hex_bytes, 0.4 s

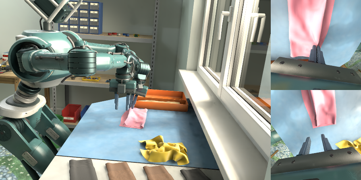R -36 401 1109, 1 100 0, 99 0 -12, 36. L 8 464 1305, -20 98 2, -97 -20 15, 2. Base. Camera 1242, 2 28 96, 100 -6 0

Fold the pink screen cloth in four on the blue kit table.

800800800800800800ABD7F68717ED5328407EAFD2800800800
